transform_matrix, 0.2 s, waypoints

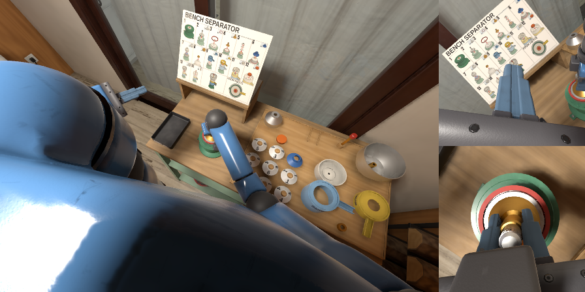R 455 252 142, 27 25 -93, 70 -72 1, 26. L 323 410 453, 92 -33 -21, -39 -63 -67, 0. Base. Camera 86 28 852, 40 20 -90, 45 -89 0
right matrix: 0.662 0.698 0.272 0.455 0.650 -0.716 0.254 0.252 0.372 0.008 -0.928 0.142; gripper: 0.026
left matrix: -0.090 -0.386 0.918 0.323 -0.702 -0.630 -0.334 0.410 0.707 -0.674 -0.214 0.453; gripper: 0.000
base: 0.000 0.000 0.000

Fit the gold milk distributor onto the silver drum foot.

right matrix: 0.663 0.698 0.272 0.455 0.650 -0.716 0.253 0.252 0.372 0.009 -0.928 0.141; gripper: 0.042
